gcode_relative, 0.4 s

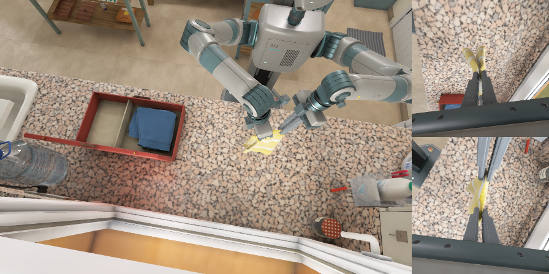R 635 -96 1198, 1 26 -97, 92 38 11, 8. L 597 -11 1198, 23 -27 -93, 92 39 11, 8. Base. Camera 940 -261 1987, -31 -5 -95, -17 98 1

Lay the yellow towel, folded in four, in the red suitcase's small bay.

T1 G91 G1 X-23.3 Y-5.7 Z5.0 A1.0 B-2.0 C-12.8 S6.2
T2 G91 G1 X-2.5 Y0.3 Z5.0 A1.0 B-2.2 C-13.2 S5.5
